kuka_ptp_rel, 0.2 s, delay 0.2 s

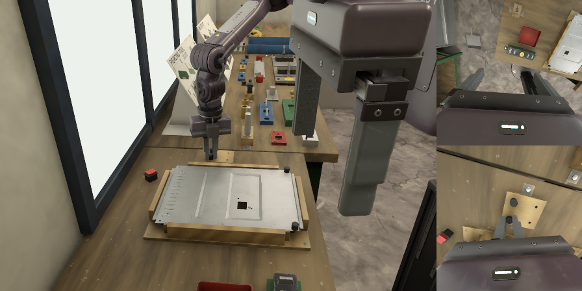R joints 92 54 -122 96 -59 -2 -148, 457 -307 884, 0 0 -100, -99 -15 0, 13. L joints -2 139 19 117 -74 48 134, 389 323 1249, 0 0 -100, 0 -100 0, 110. Torso joints 817. Base. Camera 493 560 1391, -6 -87 -48, -100 7 -1

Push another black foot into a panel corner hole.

R: PTP_REL {A1 2.64, A2 1.16, A3 1.06, A4 2.18, A5 -3.12, A6 0.73, A7 0.87}
R: GRIP(0.0)
L: PTP_REL {A1 0.10, A2 -0.05, A3 -0.04, A4 0.07, A5 -0.03, A6 -0.01, A7 -0.01}
